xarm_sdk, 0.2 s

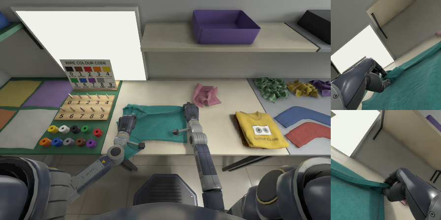R 539 -121 791, 71 8 -70, 71 0 71, 0, tips 17 47 121, 21 59 126, 4 55 124, -13 53 122, -28 54 109. L 461 176 799, 67 -9 -74, -74 0 -67, 0, tips 15 -40 123, 16 -53 125, 6 -45 63, -10 -43 56, -22 -42 51. Base. Head 0 55. Camera 104 1 1401, 57 0 -82, 0 -100 0
right.set_servo_cartesian([539.2, -120.9, 791.1, 134.8, -3.5, 93.3])
right.set_gripper_position(0)
right.move_thumb(16.7, 47.3, 120.7)
right.move_index(21.1, 59.1, 125.7)
right.move_middle(3.8, 55.2, 123.7)
right.move_ring(-12.7, 52.8, 122.0)
right.move_little(-27.9, 54.2, 109.4)
left.set_servo_cartesian([460.5, 176.3, 799.3, -137.8, -3.5, -93.5])
left.set_gripper_position(0)
left.move_thumb(14.5, -40.1, 123.4)
left.move_index(16.4, -53.5, 124.9)
left.move_middle(6.4, -45.1, 62.8)
left.move_ring(-10.5, -43.0, 55.7)
left.move_little(-21.9, -42.0, 51.0)
base.move(0.0, 0.0, 0.0)
head.move(0.1, 54.9)

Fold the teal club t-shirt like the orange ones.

right.set_servo_cartesian([538.0, -120.4, 790.1, 134.8, -3.5, 93.3])
right.move_thumb(18.7, 63.6, 112.6)
right.move_index(20.0, 42.4, 119.3)
right.move_middle(4.3, 51.8, 121.9)
right.move_ring(-12.7, 53.2, 122.1)
right.move_little(-27.9, 54.1, 109.4)
left.set_servo_cartesian([457.9, 178.2, 797.2, -137.8, -3.5, -93.5])
left.set_gripper_position(1)
left.move_thumb(16.6, -52.0, 118.8)
left.move_index(18.7, -41.9, 120.2)
left.move_middle(6.3, -45.0, 62.6)
left.move_ring(-10.6, -42.7, 55.8)
left.move_little(-21.4, -42.0, 50.9)
base.move(-0.1, 0.0, 0.0)
